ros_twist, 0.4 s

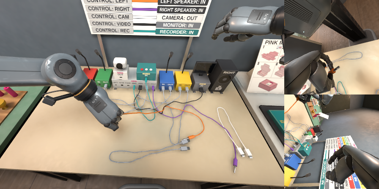R 554 -268 394, 72 -2 -69, 27 93 26, 11, tips 16 27 123, 25 65 125, 6 44 74, -13 41 67. L 358 98 203, 40 -19 -90, 73 65 19, 0, tips 14 -35 107, 25 -57 110, 6 -45 63, -14 -43 56. Base. Head 0 50. Camera 127 0 600, 64 0 -77, 0 -100 0

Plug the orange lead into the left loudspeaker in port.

right_twist: {linear: {x: 0.000, y: 0.000, z: 0.000}, angular: {x: 0.00, y: 0.00, z: 0.00}}
right_gripper: {position: 0.011}
right_thumb: {thumb_x: 0.000, thumb_y: 0.000, thumb_z: 0.000}
right_index: {index_x: 0.000, index_y: 0.000, index_z: 0.000}
right_middle: {middle_x: 0.000, middle_y: 0.000, middle_z: 0.000}
right_ring: {ring_x: 0.000, ring_y: 0.000, ring_z: 0.000}
left_twist: {linear: {x: -0.004, y: 0.217, z: 0.097}, angular: {x: 0.14, y: -0.06, z: -0.06}}
left_gripper: {position: 0.000}
left_thumb: {thumb_x: 0.000, thumb_y: 0.000, thumb_z: 0.000}
left_index: {index_x: 0.000, index_y: 0.000, index_z: 0.000}
left_middle: {middle_x: 0.000, middle_y: 0.000, middle_z: 0.000}
left_ring: {ring_x: 0.000, ring_y: 0.000, ring_z: 0.000}
cmd_vel: {linear: {x: 0.000, y: 0.000}, angular: {z: 0.000}}
head: {pan: 0.00, tilt: 0.00}
